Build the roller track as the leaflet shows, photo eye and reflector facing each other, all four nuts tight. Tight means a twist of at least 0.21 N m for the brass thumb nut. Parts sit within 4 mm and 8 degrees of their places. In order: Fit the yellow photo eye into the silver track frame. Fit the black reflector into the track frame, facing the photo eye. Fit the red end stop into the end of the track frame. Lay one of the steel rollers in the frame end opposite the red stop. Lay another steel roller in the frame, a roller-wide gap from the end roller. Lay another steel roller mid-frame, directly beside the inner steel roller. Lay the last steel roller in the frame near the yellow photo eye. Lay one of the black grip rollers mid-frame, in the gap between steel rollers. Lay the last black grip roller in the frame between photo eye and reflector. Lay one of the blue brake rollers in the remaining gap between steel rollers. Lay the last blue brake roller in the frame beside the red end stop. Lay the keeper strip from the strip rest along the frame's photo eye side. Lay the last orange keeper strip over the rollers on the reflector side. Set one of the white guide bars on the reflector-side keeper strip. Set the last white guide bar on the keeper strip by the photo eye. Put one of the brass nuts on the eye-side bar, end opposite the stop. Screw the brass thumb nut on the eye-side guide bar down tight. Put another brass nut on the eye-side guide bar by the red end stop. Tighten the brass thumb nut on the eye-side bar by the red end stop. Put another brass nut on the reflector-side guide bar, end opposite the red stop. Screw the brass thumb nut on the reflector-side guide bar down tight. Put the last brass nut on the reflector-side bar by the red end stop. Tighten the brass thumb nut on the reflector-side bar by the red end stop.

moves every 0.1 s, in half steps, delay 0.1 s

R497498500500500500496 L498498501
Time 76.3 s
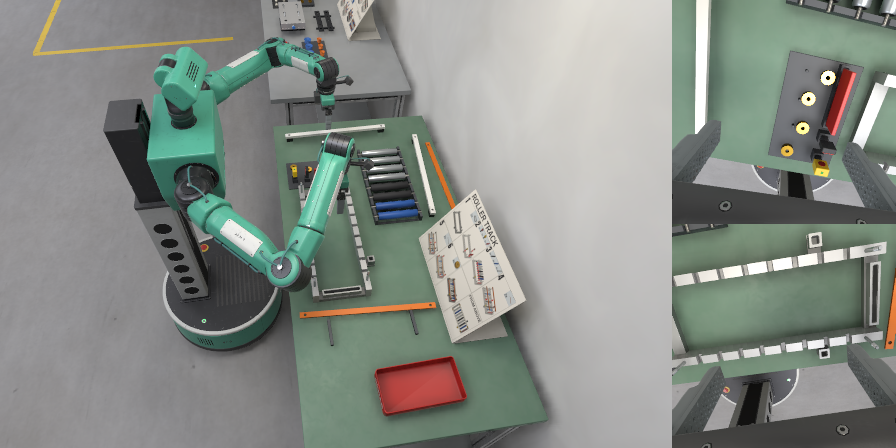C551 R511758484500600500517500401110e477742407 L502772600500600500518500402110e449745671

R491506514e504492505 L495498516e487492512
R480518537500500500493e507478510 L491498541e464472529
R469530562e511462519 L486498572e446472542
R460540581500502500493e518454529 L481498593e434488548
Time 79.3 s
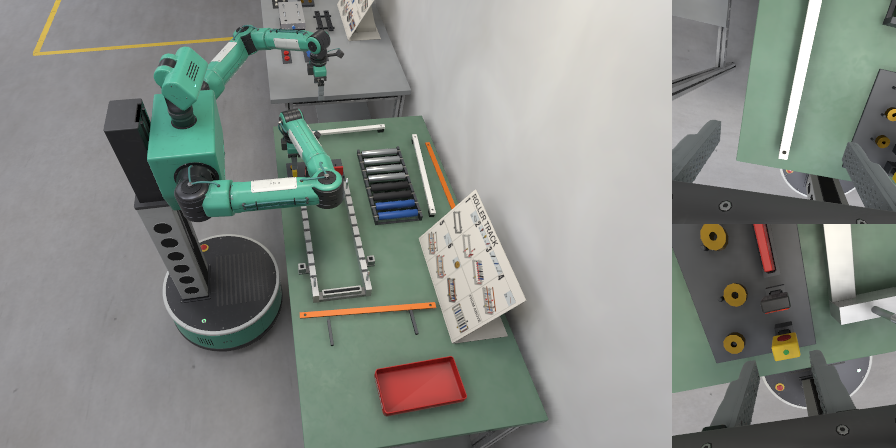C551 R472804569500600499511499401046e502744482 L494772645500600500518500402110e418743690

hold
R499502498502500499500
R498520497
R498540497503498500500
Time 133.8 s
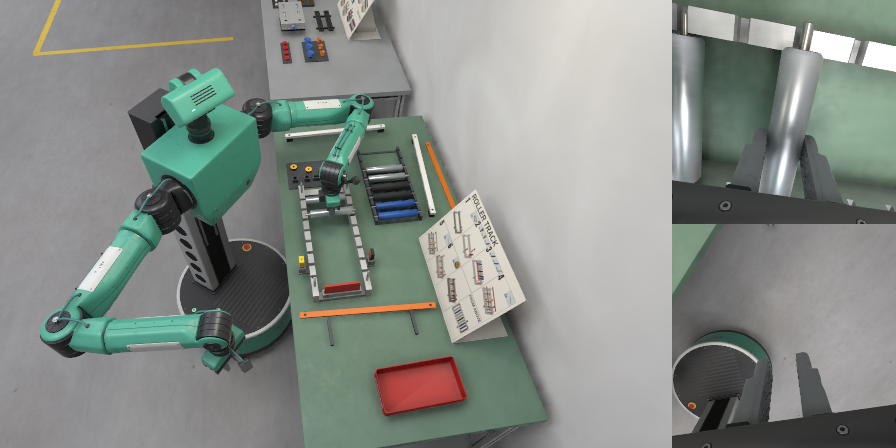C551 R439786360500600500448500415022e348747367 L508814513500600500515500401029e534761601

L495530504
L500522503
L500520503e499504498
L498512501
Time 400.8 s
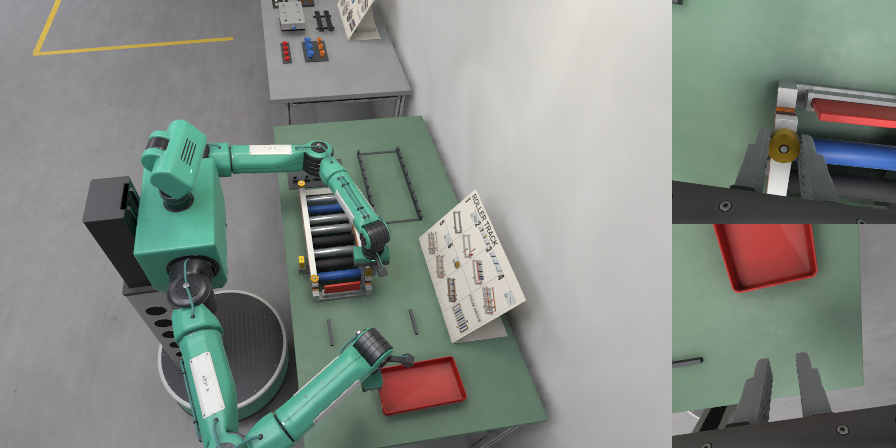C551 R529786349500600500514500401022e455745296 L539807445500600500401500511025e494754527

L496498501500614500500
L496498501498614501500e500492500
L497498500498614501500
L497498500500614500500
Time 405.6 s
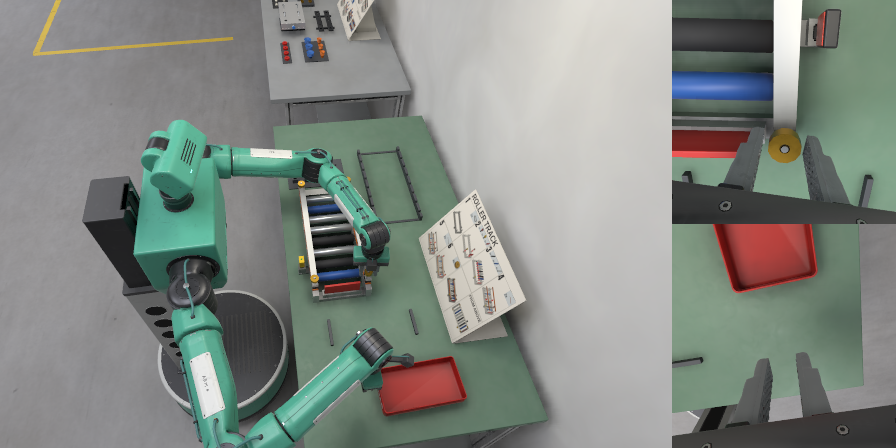C551 R529786349500600500514500401022e455745296 L539808445500600500600500508036e494762526

hold
L497498502500500500464
hold
hold
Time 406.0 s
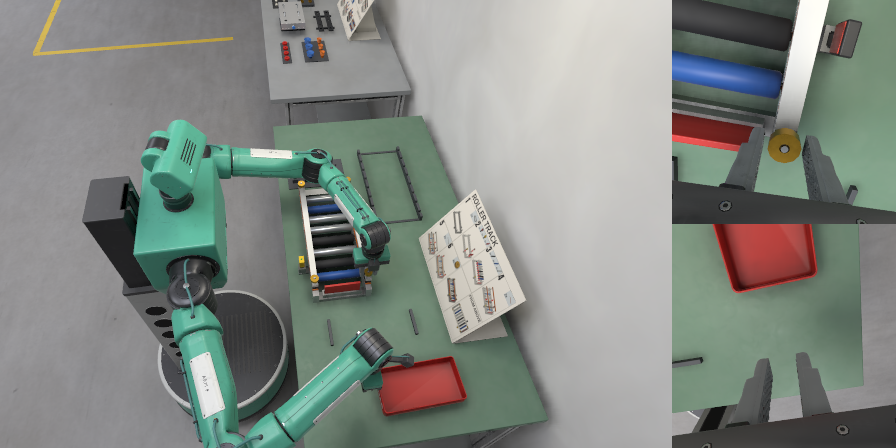C551 R529786349500600500514500401022e455745296 L539808445499600500599501516027e494762526

hold
L498498501500502500500
L498498501500534500500
L498498501499578498500
L498498501499604498500
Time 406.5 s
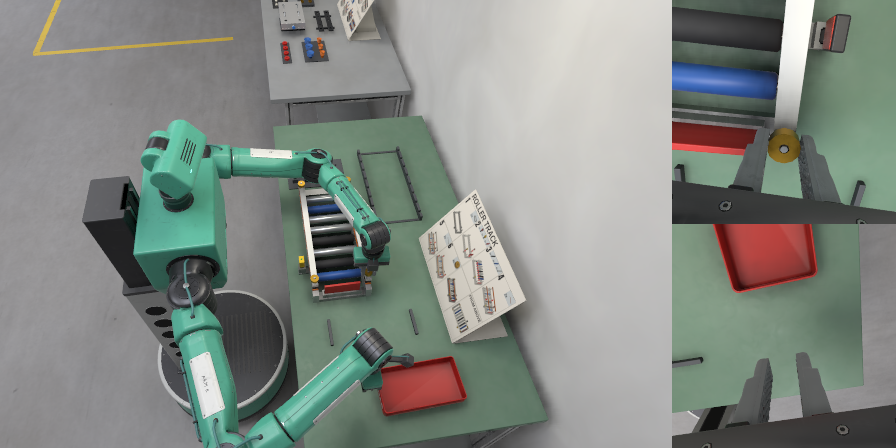C551 R529786349500600500514500401022e455745296 L539808445499600500600501500026e494762526

L497498502500612500500e503484498
L497498502500614500500
L498498501500614500500
L498498501500614500500
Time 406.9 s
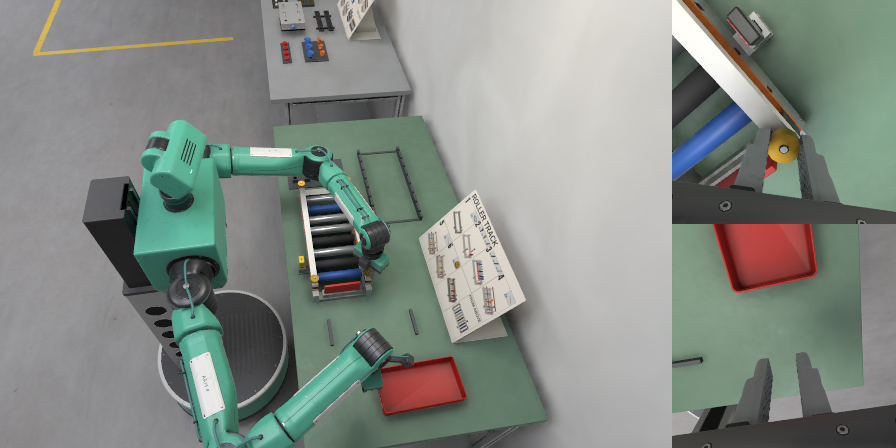C551 R529786349500600500514500401022e455745296 L539808445500600500562500421025e494759526

L497498500500614500500e502486496
L497498500500614500500
L497498500500614500500
L497498500500614500500
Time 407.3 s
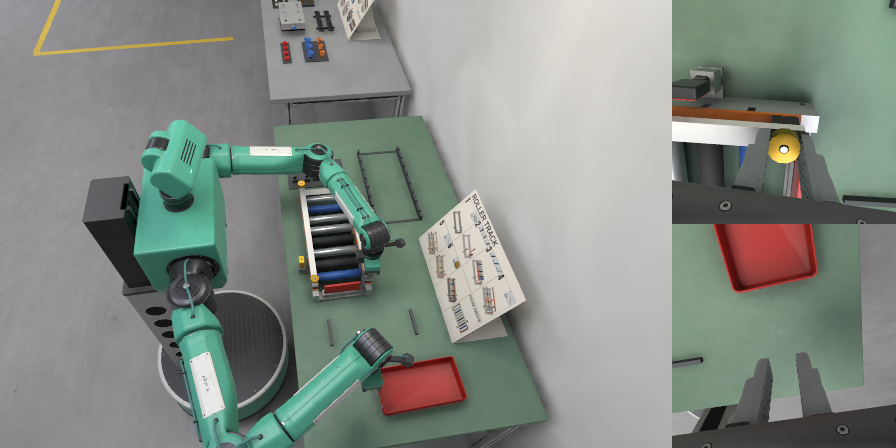C551 R529786349500600500514500401022e455745296 L539808445500600500495500400025e494757527

L497498500500612500500e500492497
L497498500500614500500
L497498500500614500500
L497498500500614500500e500494497
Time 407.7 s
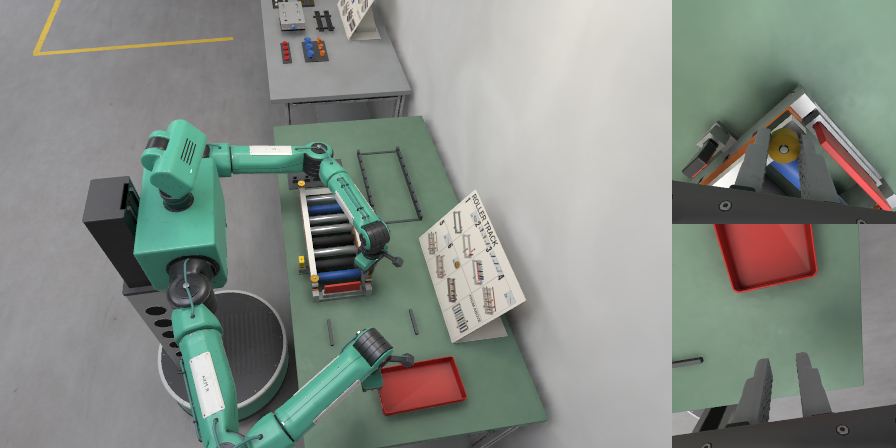C551 R529786349500600500514500401022e455745296 L539808446500600500423500436025e494756527

L497498500500614500500
L497498500500614500500e503490493
L497498500500614500500
L497498500500614500500
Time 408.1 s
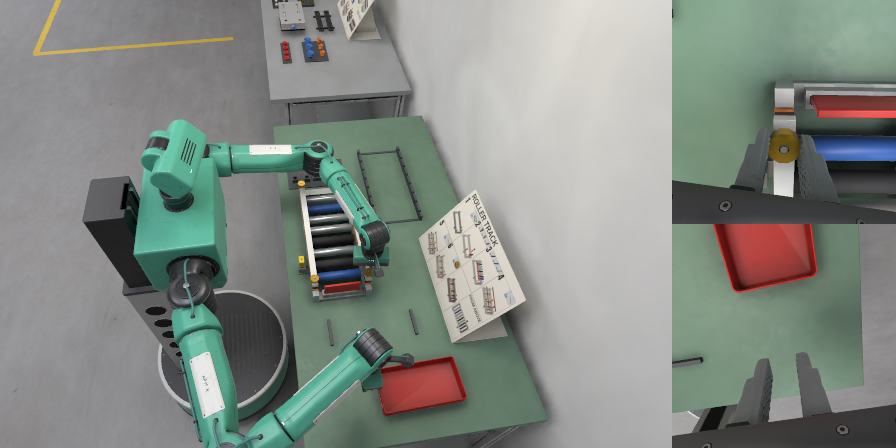C551 R529786349500600500514500401022e455745296 L539808446500600500402500522025e494754527

L496498501500614500500
L496498501500614500500e503494493
L496498501500614500500
L496498501500614500500
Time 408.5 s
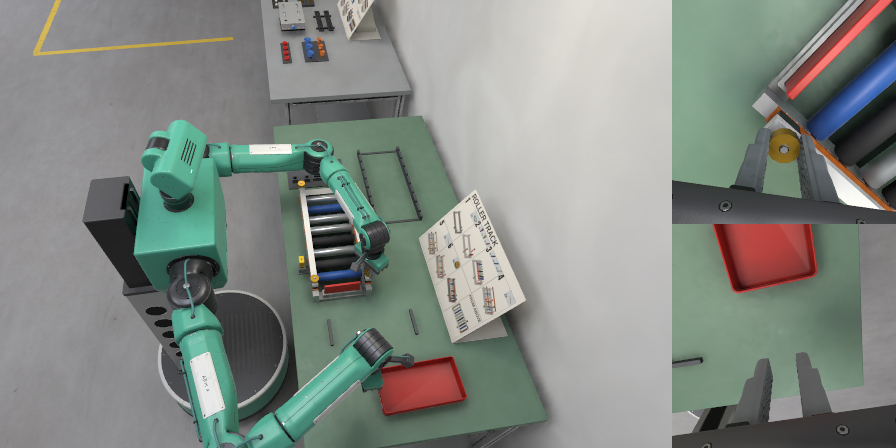C551 R529786349500600500514500401022e455745296 L539808445500600500441500581025e494753527

L496498501500614500500e500494497
L496498501500614500500
L496498501500614500500
L496498501500614500500
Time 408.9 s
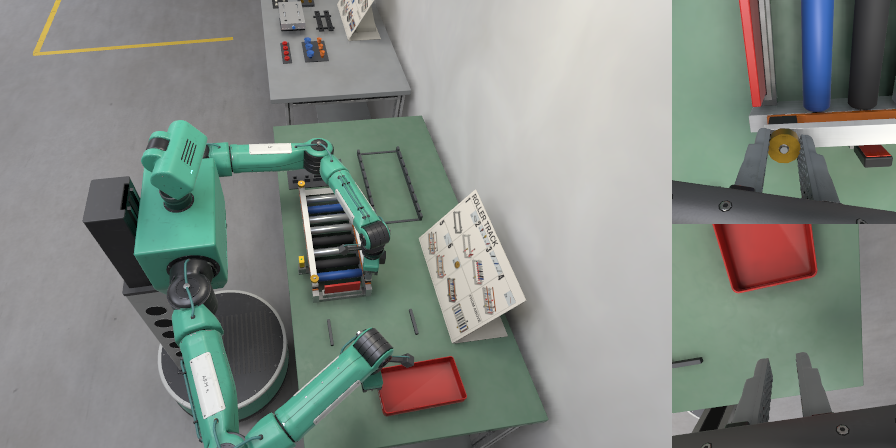C551 R529786349500600500514500401022e455745296 L539808445500600500518500598025e494752527

L496498501500612500500e501498494
L496498501500580500500
L496498501500536500500
hold
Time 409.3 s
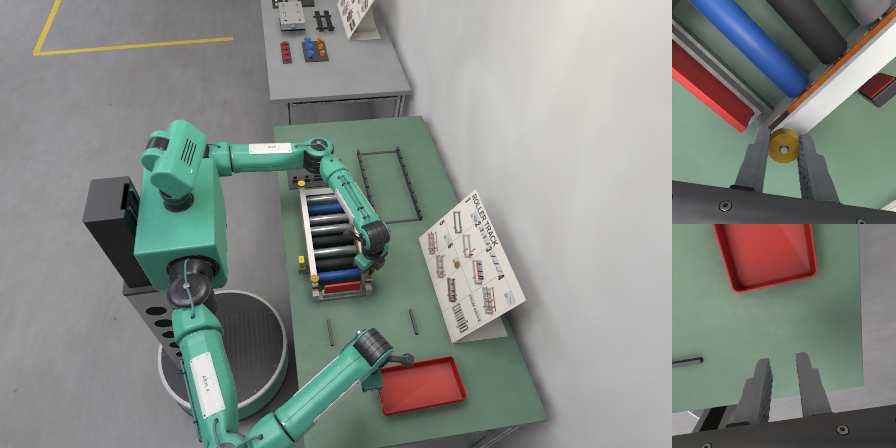C551 R529786349500600500514500401022e455745296 L539808445500600500575500567025e494752527

hold
L496498501500500500514
L496498501500500500511
hold
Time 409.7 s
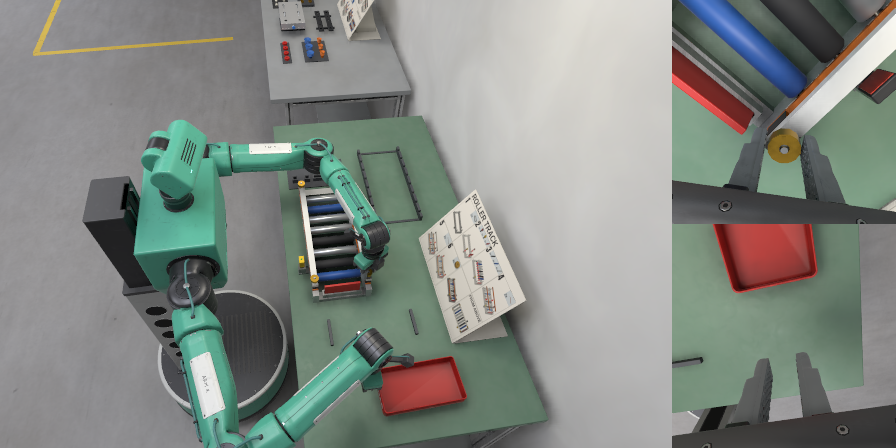C551 R529786349500600500514500401022e455745296 L539808445500600500576500565036e495752527

hold
L500500503500486500500
L500498503500448500500
L498498501500412500500e501500494
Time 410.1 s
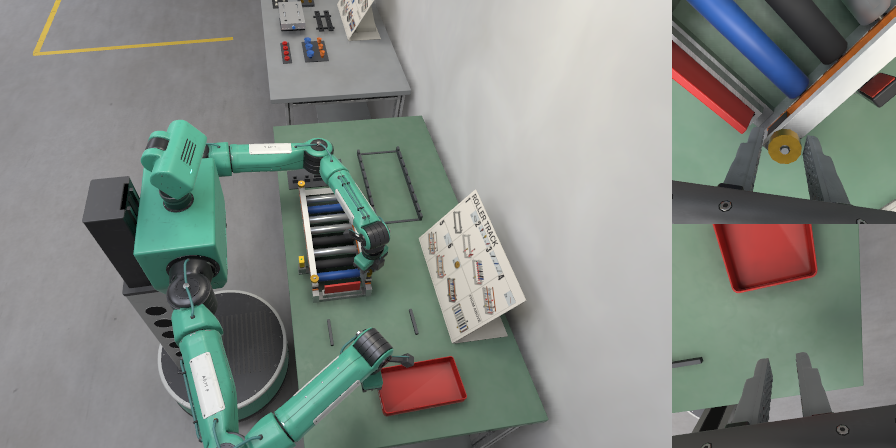C551 R529786349500600500514500401022e455745296 L539808445500600500570500571036e494752527

L497498502500396500500
L497498502500394500500
L497498502500392500500e501506494
L498498501500392500500
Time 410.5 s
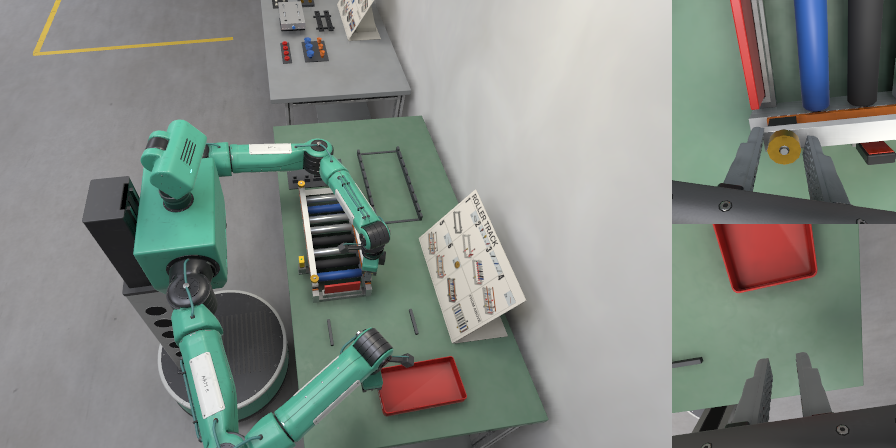C551 R529786349500600500514500401022e455745296 L539808445500600499504501600036e494753527

L498498501500392500500
L497498502500392500500e500502497
L497498502500392500500
L498496501500392500500
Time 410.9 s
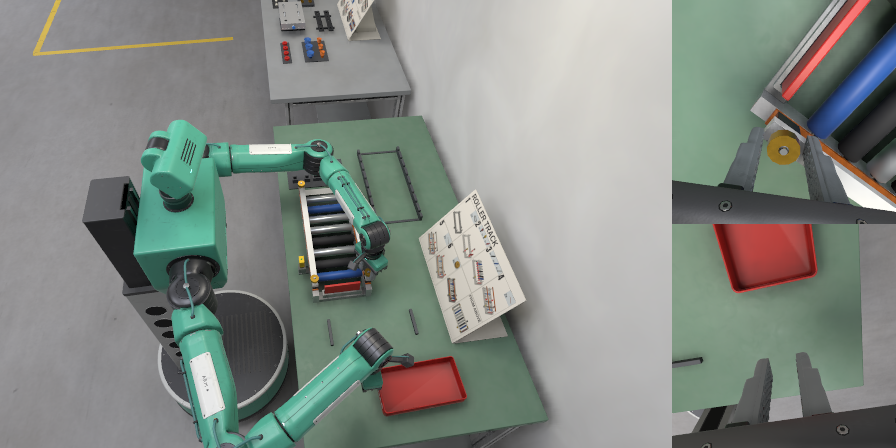C551 R529786349500600500514500401022e455745296 L539808445500600499426500567036e494753527

L498498501500394500500
L498498501501394502500e501500492
L497500502501392502500
L497498502500392500500
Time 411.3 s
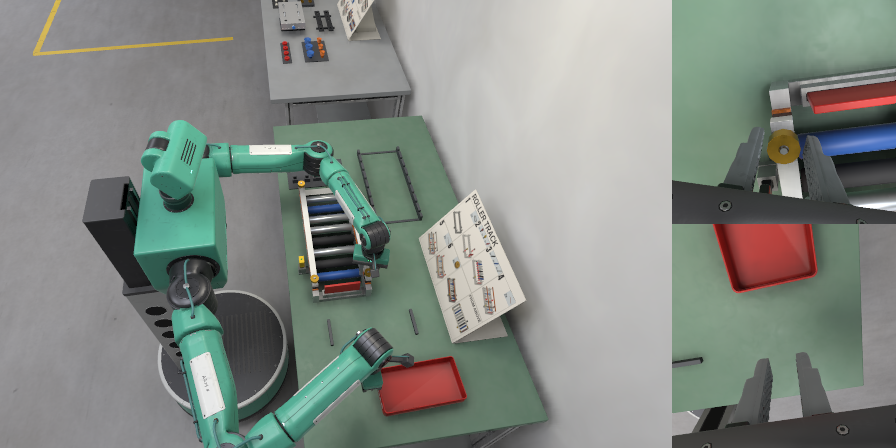C551 R529786349500600500514500401022e455745296 L539808445499600500400499506036e494754527

L496498501500394500500
L498498501500394500500
L498498501500392500500e501506492
L498498501500392500500
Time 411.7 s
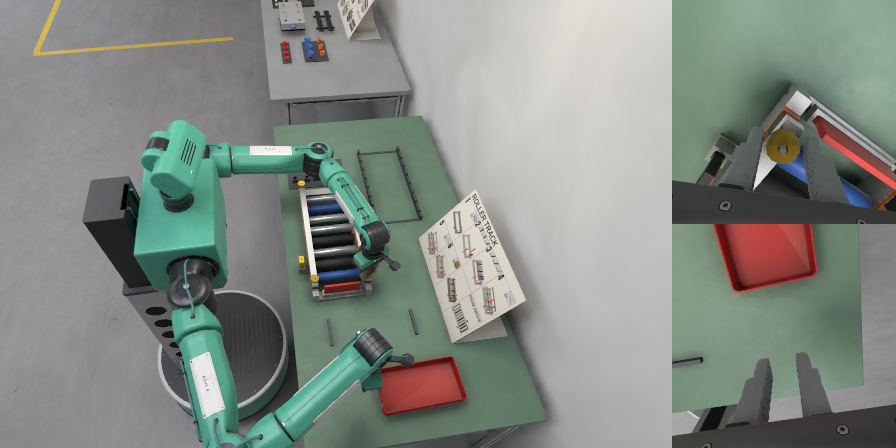C551 R529786349500600500514500401022e455745296 L539808445500600500431499428036e494756527

L497496502500392500500
L497498502500392500500e501504494
L497498502500394500500
L498498501500406500500
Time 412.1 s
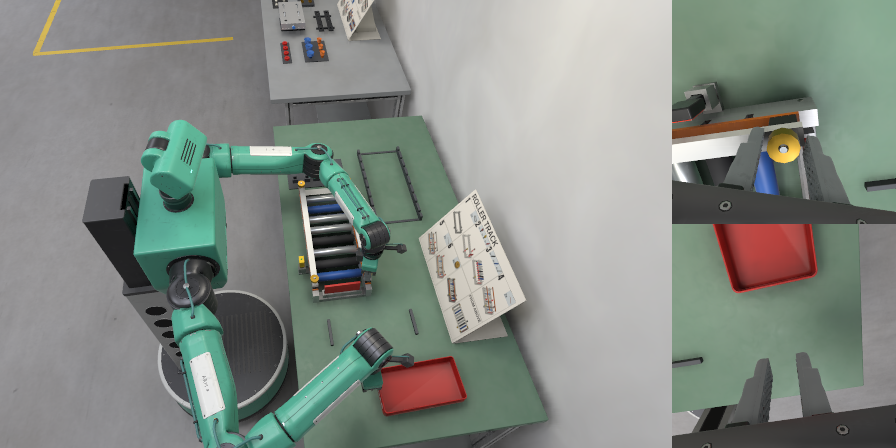C551 R529786349500600500514500401022e455745296 L539808445500600500492500400036e494757527

L498498501500444500500
L498498501
hold
L497498502500500500464
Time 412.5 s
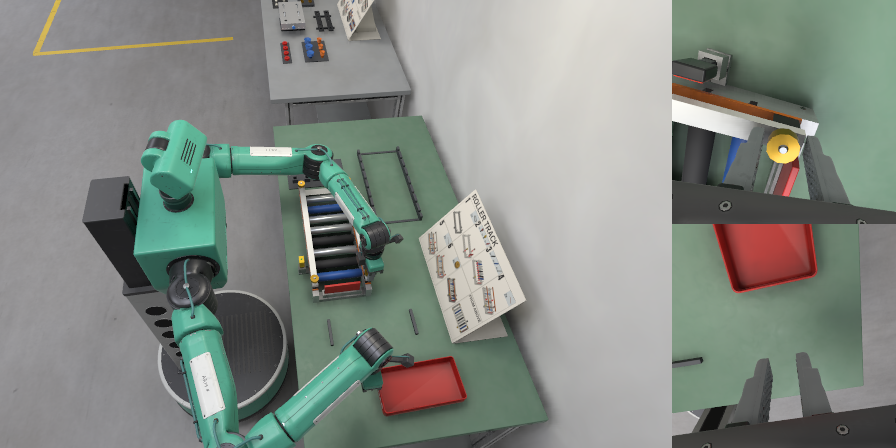C551 R529786349500600500514500401022e455745296 L539808445500600500526500403036e494758527

hold
hold
hold
L498498501500514500500
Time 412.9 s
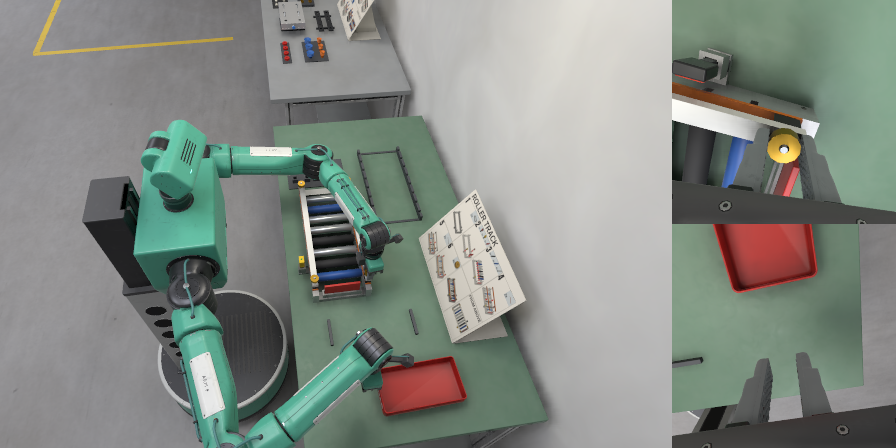C551 R529786349500600500514500401022e455745296 L539808445499600500526500403027e494758527

L498498501500550500500
L498498501499584498500
L498498501499602498500e502490499
L498498501500604500500
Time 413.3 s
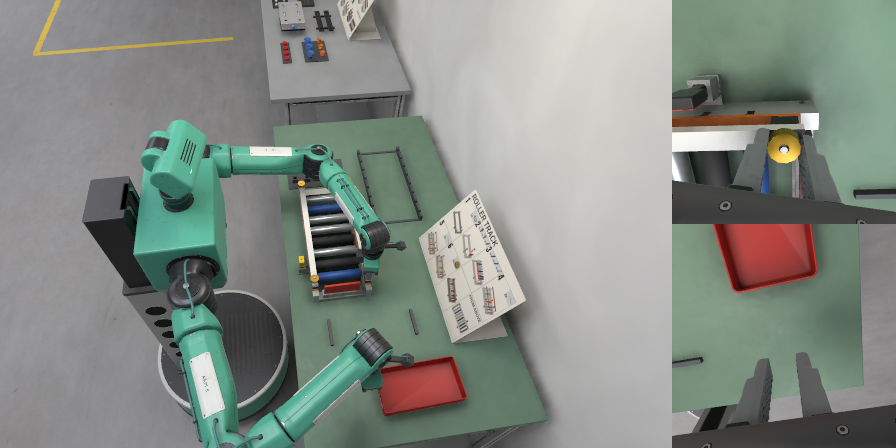C551 R529786349500600500514500401022e455745296 L539808446500600500475500403027e494757527

L497498500500604500500
L497498500500604500500
L497498500500604500500e500490497
L497498500498604501500
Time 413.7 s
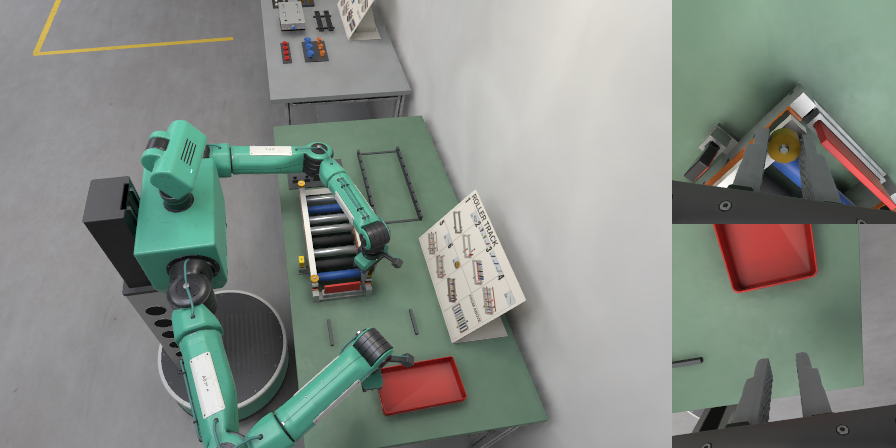C551 R529786349500600500514500401022e455745296 L539808446500600500422500438027e494756527

L497498500498604501500
L497498500500604500500
L497498500500604500500e500492497
L497498500498592501500
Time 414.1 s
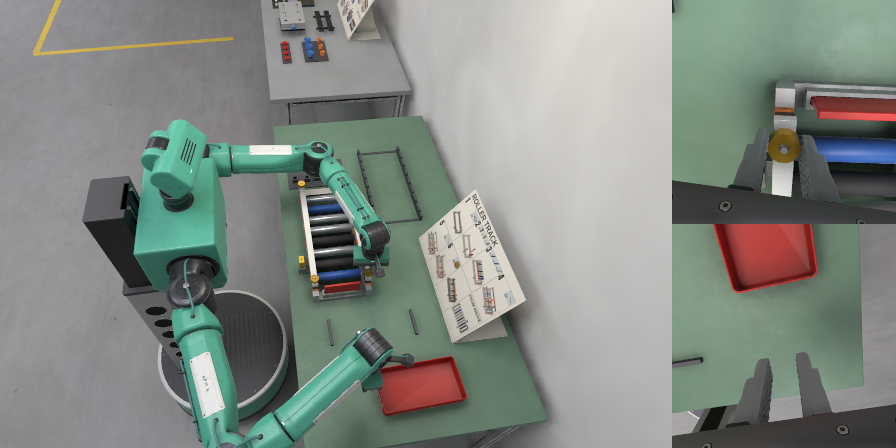C551 R529786349500600500514500401022e455745296 L539808446500600500400500508027e494755527

L496498501498556501500
hold
hold
hold
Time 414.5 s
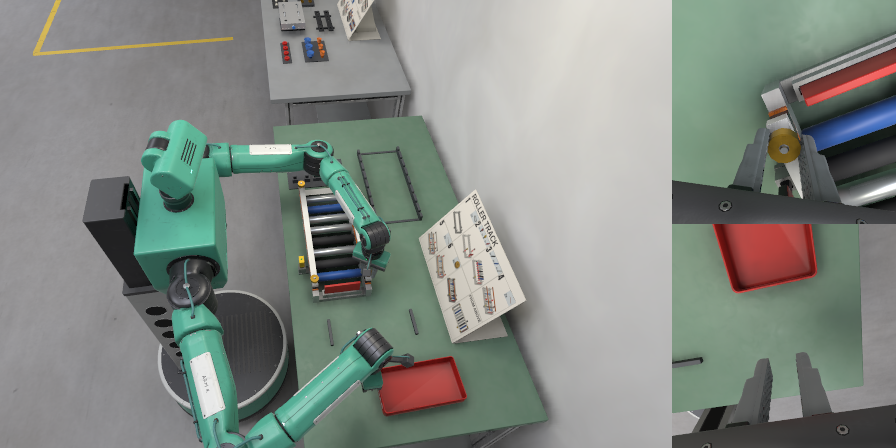C551 R529786349500600500514500401022e455745296 L539808446500600500409500541027e494754527

L497498500500518500500
L497498500500536500500
L497498500500546500500
L496498501500546500500
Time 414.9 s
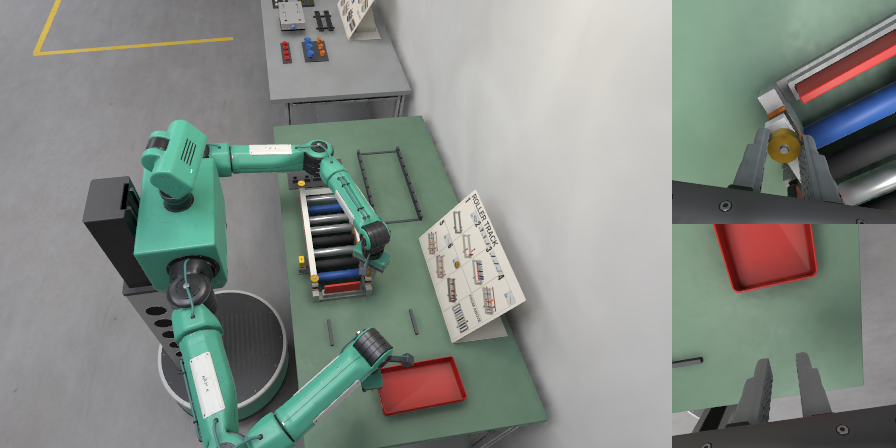C551 R529786349500600500514500401022e455745296 L539808446500600500419500559027e494754527

L496498501498548501500e500498497
L496500501498548501500
L496500501500546500500
L496500501500546500500
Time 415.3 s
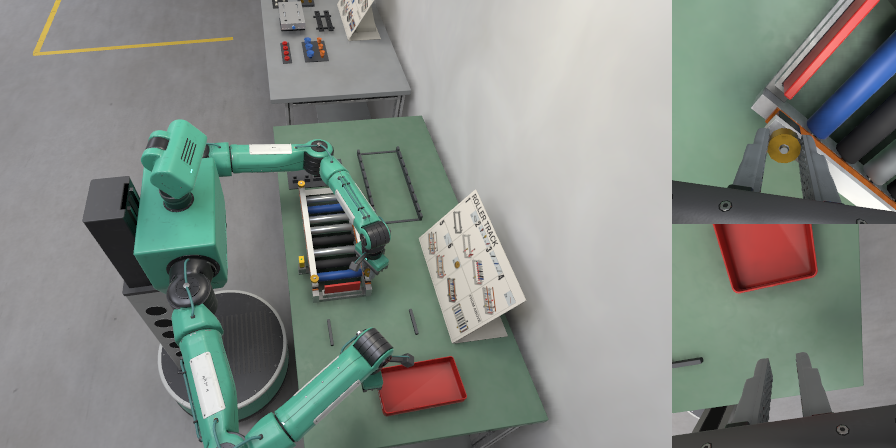C551 R529786349500600500514500401022e454745296 L539808446500600500443500582027e494753527

L496500501500546500500
L496498501500546500500
L496498501500546500500e500496497
L496498501500546500500
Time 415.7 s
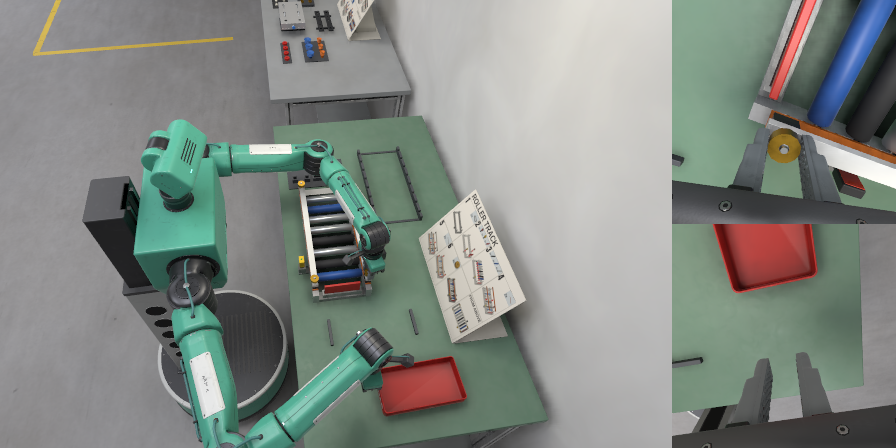C551 R529786349500600500514500401022e454745296 L539808445500600500473500596027e494753527

L496498501500546500500
L496498501500546500500
L496498501500546500500
L496498501498546501500
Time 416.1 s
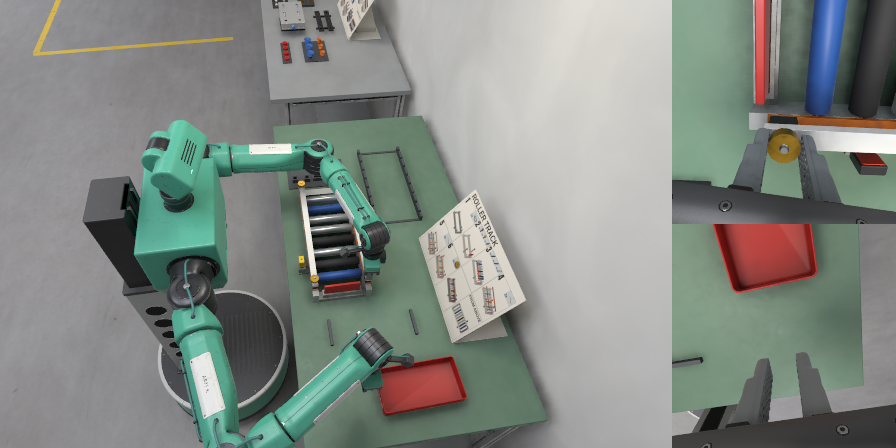C551 R529786349500600500514500401022e455745296 L539808445500600500502500600027e494753527

L496498501498546501500e500496497
L496498501500546500500
L496498501500546500500
L496498501500546500500
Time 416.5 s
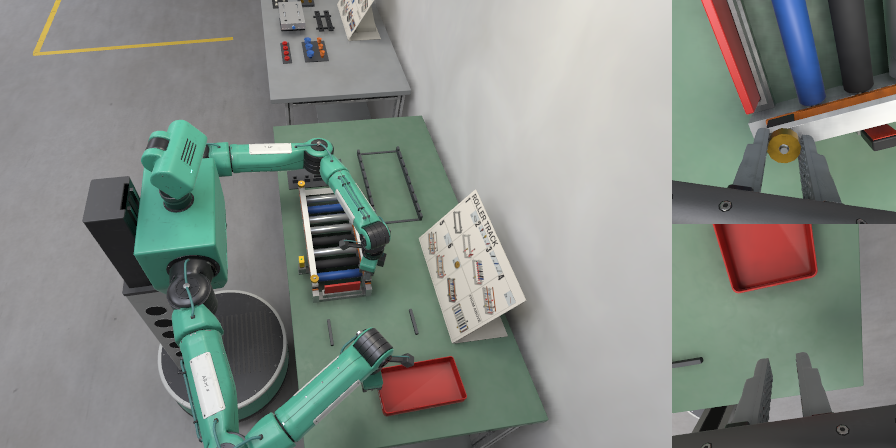C551 R529786349500600500514500401022e455745296 L539808445500600500538500592027e495752527

L496498501500546500500
L496498501500548500500
L496498501500546500500
L496498501500542500500
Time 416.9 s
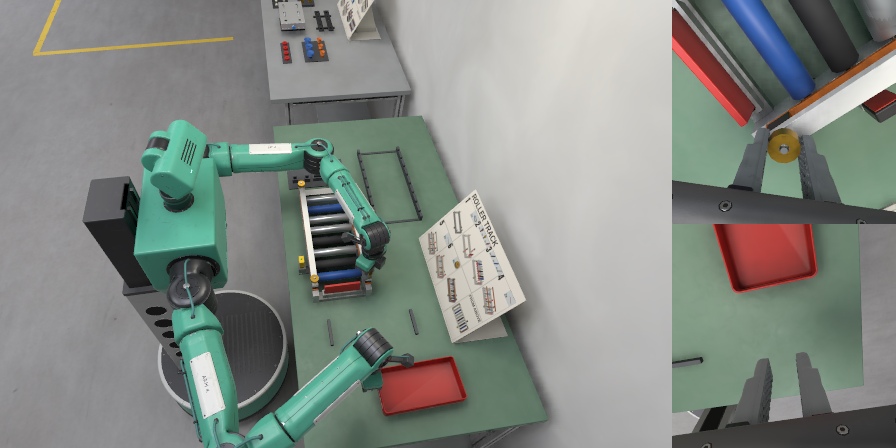C551 R529786349500600500514500401022e455745296 L539808445500600500564500577027e495752527

L496498501500528500500
hold
hold
hold
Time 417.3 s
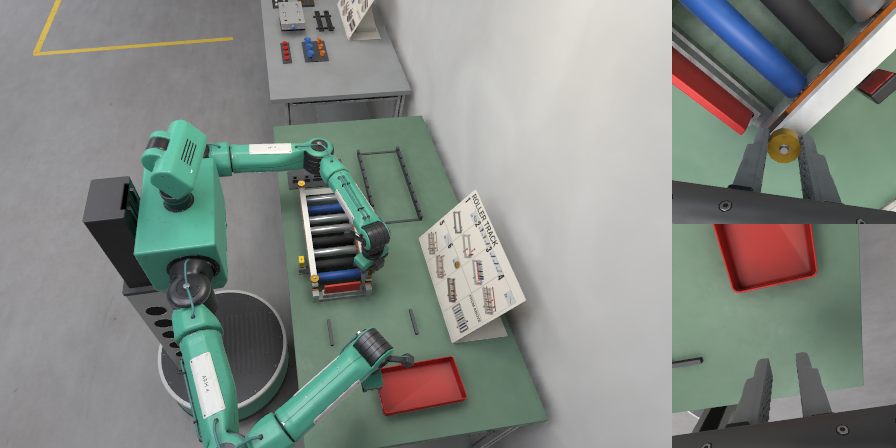C551 R529786349500600500514500401022e455745296 L539808445500600500576500566027e495752527

L496498501500500500514
L496498501500500500509
hold
hold
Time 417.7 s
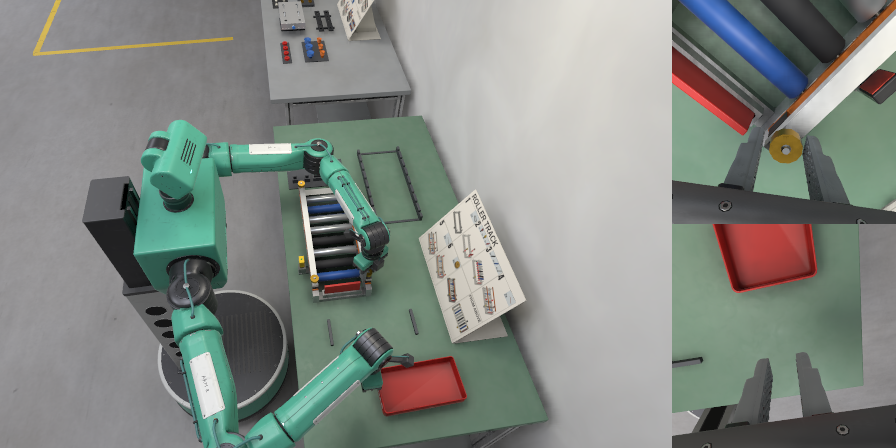C551 R529786349500600500514500401022e454745296 L539808445500600500576500565036e495752527

L500498503500474500500e501496494
L498498504500432500500
L497498502500402500500
L497500502500392500500e500504497
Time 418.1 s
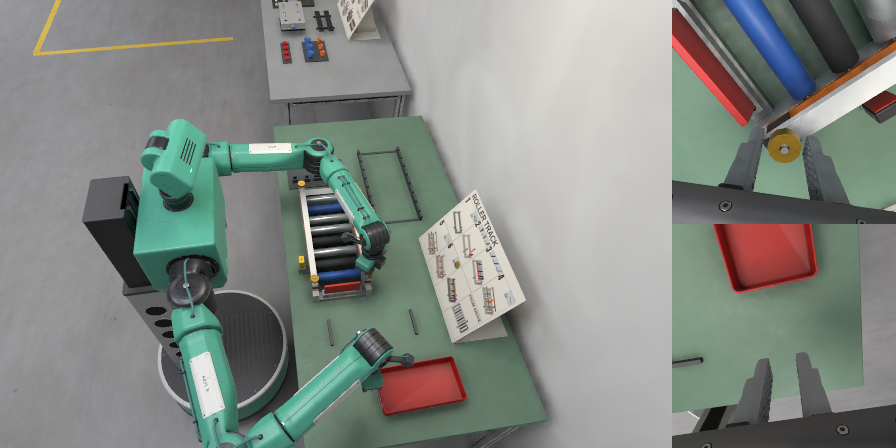C551 R529786349500600500514500401022e455745296 L539808445500600500552500585036e495752527

L498498501500390500500
L498496501500388500500
L498496501500388500500
L497500502502388499500e499502498
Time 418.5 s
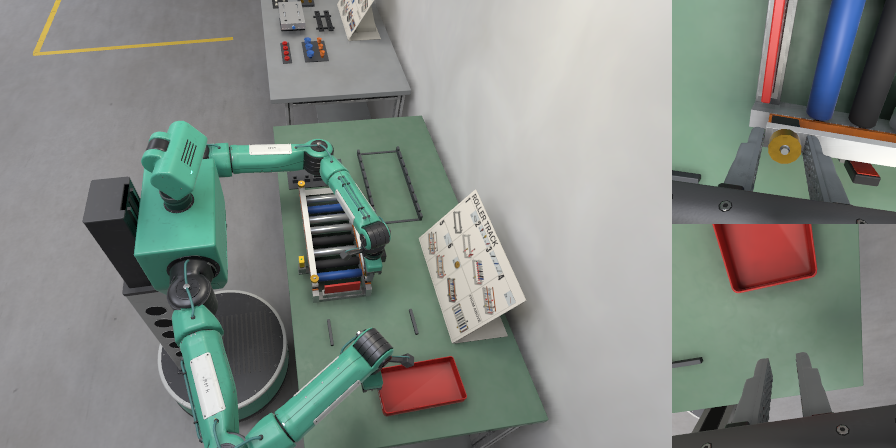C551 R529786349500600500514500401022e455746296 L539808445499600500466500594036e494753527

L497500502502388499500
L498496501500388500500
L498498501500388500500
L498498501500390500500e499502498
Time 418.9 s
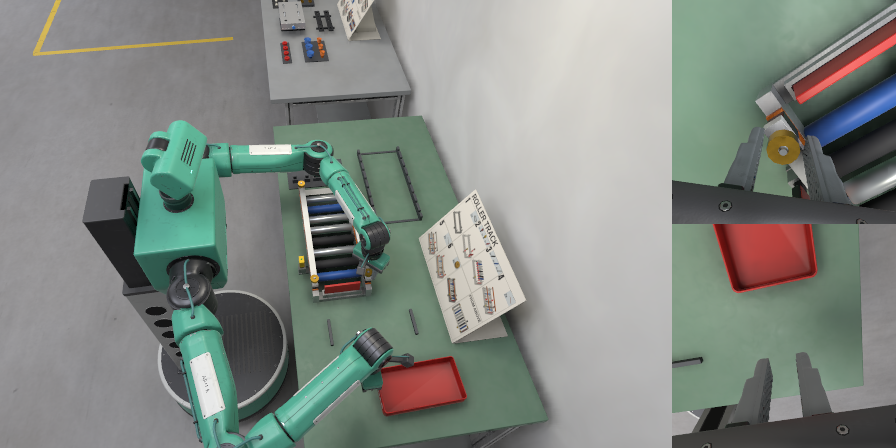C551 R529786349500600500514500401022e455746296 L539808445499600500413500549036e494754527

L496498501500390500500
L497498502500388500500
L497498502500388500500
L498498501500388500500e501506492
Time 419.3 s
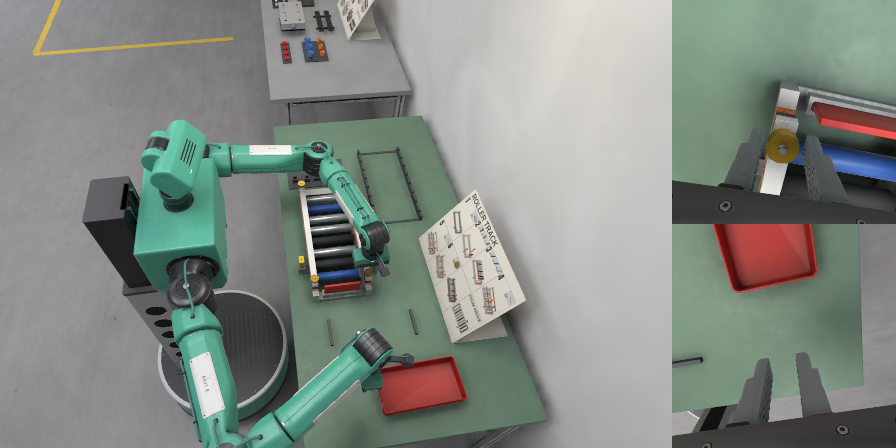C551 R529786349500600500514500401022e455745296 L539808445500600500407499462036e494756527

L498498501500390500500
L498498501500390500500
L497498502500388500500e501506494
L497498502500388500500
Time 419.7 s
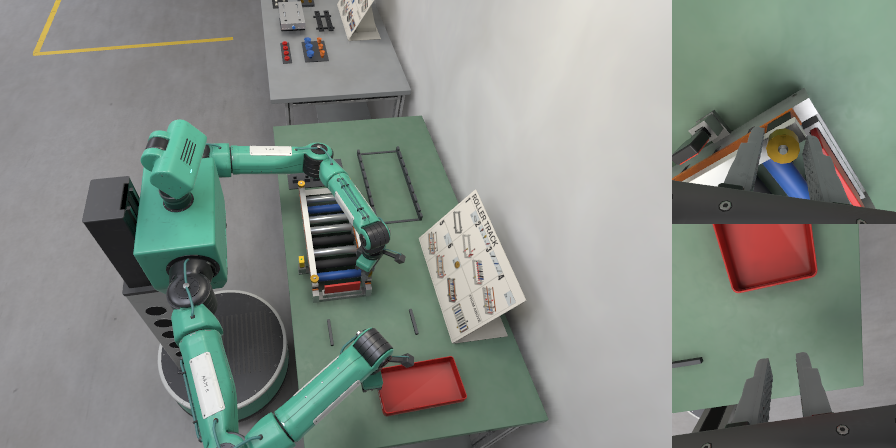C551 R529786349500600500514500401022e455745296 L539808445500600500453499412036e494757527

L497498502500412500500
L498498501500456500500
L498498501500488500500
hold
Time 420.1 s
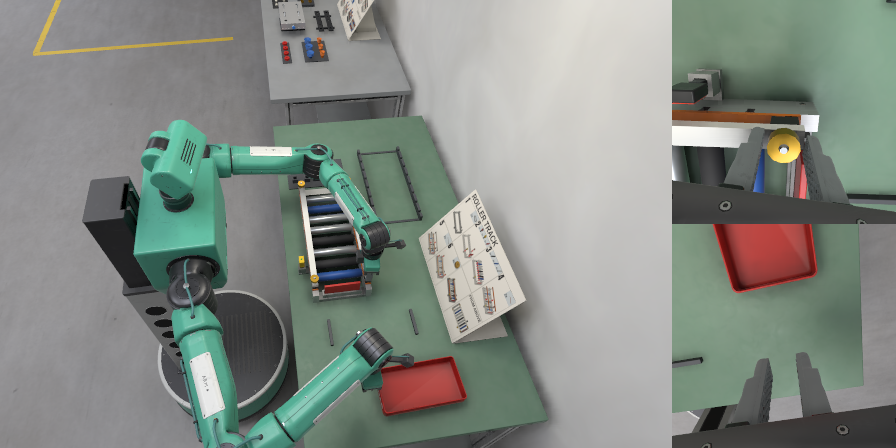C551 R529786349500600500514500401022e455745296 L539808445500600500502500400036e494758527

L497498502500500500464
hold
hold
hold
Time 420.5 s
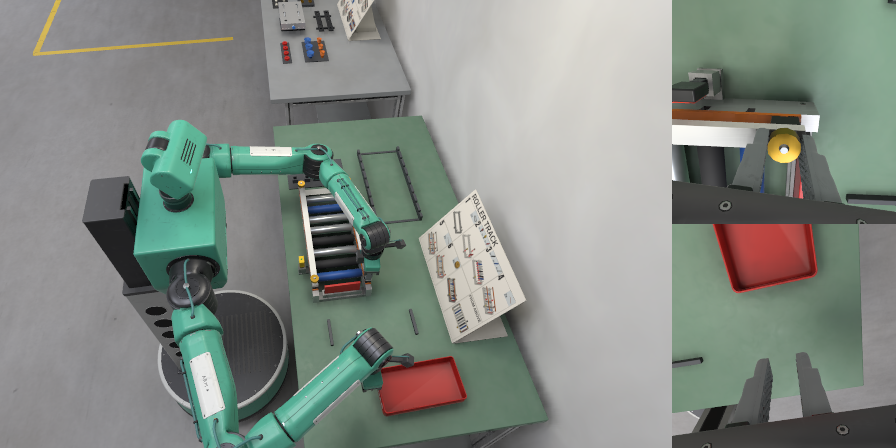C551 R529786349500600500514500401022e455745296 L539808445499600500502500400027e494758527

L498498501499508498500
L498498501499524498500
L498498501500526500500
L498498501500516500500
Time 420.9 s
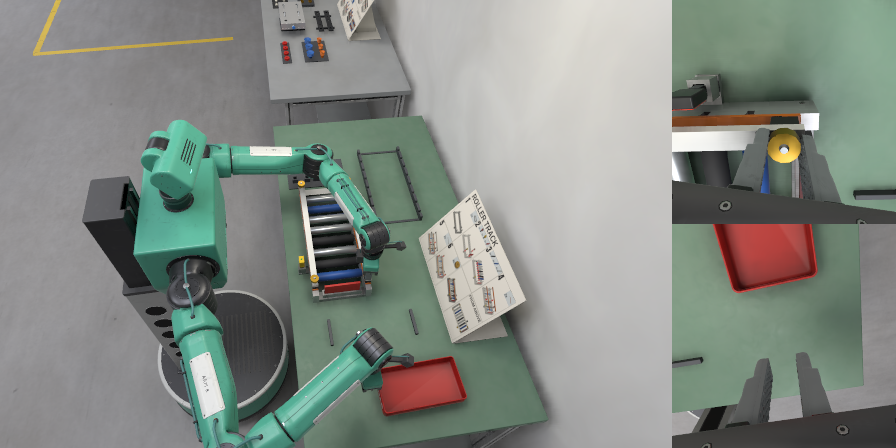C551 R529786349500600500514500401022e455745296 L539808445500600500491500400027e494758527

hold
hold
L498498501500518500500
L498498501500536500500
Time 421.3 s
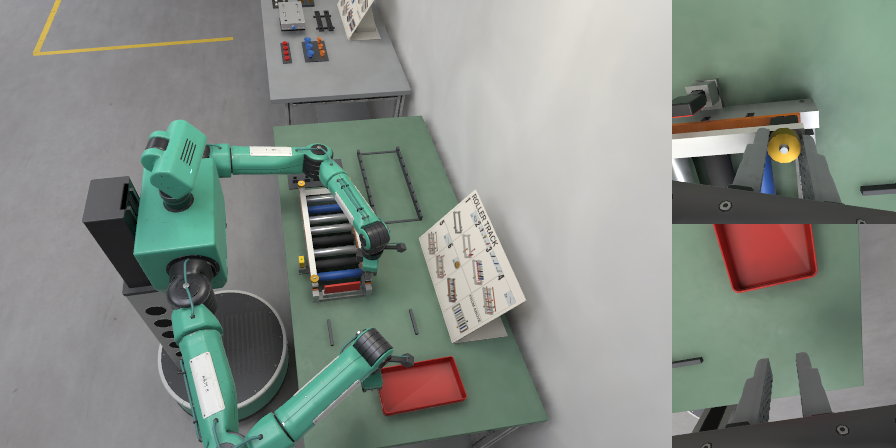C551 R529786349500600500514500401022e455745296 L539808446500600500483500401027e494757527

L498498501500546500500e500494497
L498498501500548500500
L498498501500548500500
L497498500500546500500
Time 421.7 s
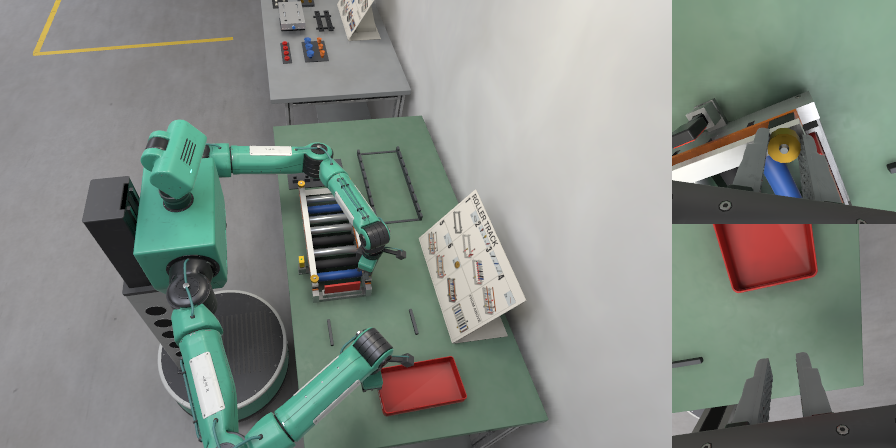C551 R529786349500600500514500401022e455745296 L539808446500600500455500411027e494757527

L497498500500546500500
L497498500500546500500
L497498500500546500500e500494497
L497498500500546500500
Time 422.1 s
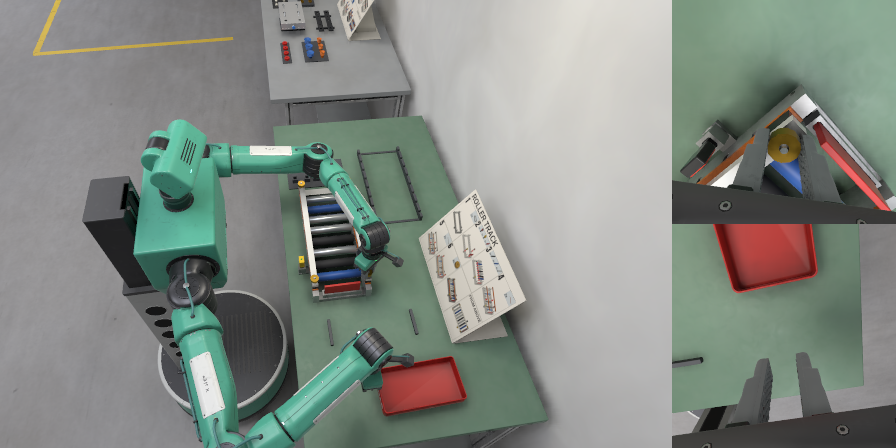C551 R529786349500600500514500401022e455745296 L539808446500600500429500430027e494756527

L497498500500548500500
L497498500500548500500
L497498500498546501500
L497498500498546501500
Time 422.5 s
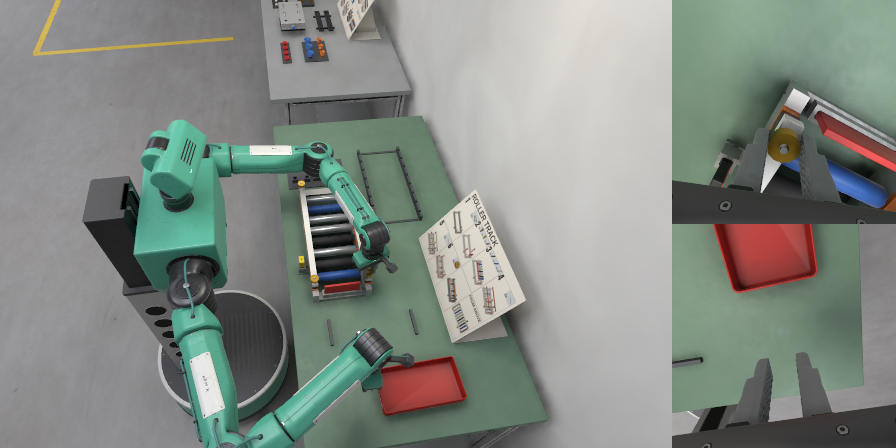C551 R529786349500600500514500401022e455745296 L539808446500600500410500457027e494755527

L497498500500548500500e500492497
L497498500500548500500
L496498501500548500500
L496498501500546500500
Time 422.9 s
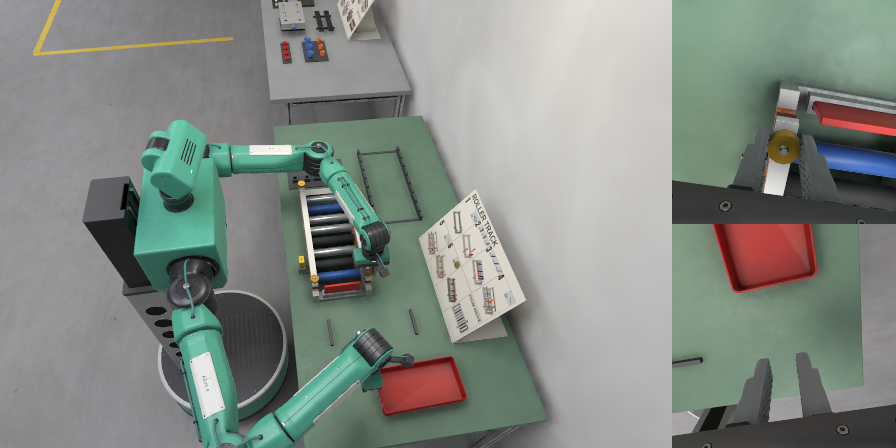C551 R529786349500600500514500401022e455745296 L539808445500600500400500494027e494754527

L497498502498546501500
L497498502498546501500
L497498502500546500500
L497498502500546500500
